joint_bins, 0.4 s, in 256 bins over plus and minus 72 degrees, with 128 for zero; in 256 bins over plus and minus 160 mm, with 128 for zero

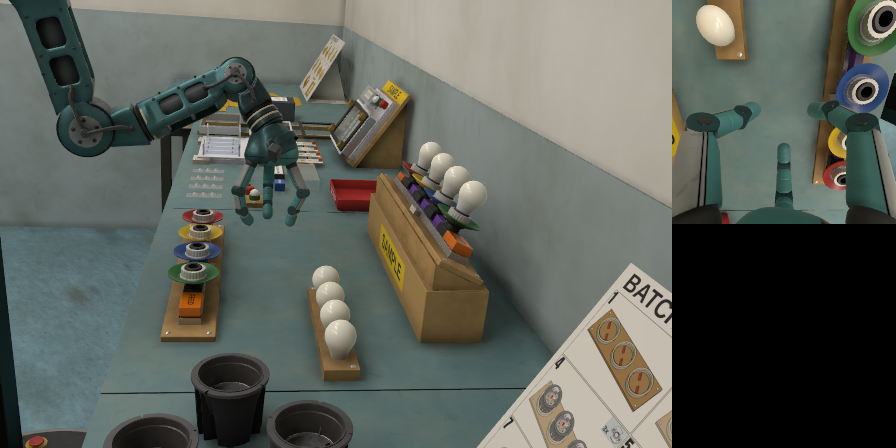R joints -18 7 109 -31 -83 -151, 463 46 917, 2 -15 -99, -94 33 -7, 64, tips 0 -40 153, 35 20 152, -35 20 152. Torso joints 756. Base. Camera 612 -1066 1318, -2 94 -34, 100 5 7

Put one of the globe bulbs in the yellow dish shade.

155 150 98 141 137 133 110 128 128 128 128 128 128 128 128 128 128 128 128 128
